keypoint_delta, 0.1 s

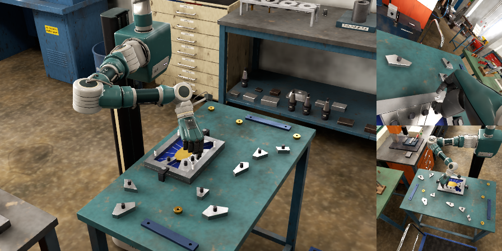R 5 912 1252, 0 100 -2, 36 -1 -93, 10, tips 15 29 125, 15 63 126, 7 44 66, -10 42 58, -22 41 52. Base. Camera 993, -1 53 85, 100 3 0

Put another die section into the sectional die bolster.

R564499498496500507500501498t500498500i500505500m500500505r500499506l501499503 B500500500
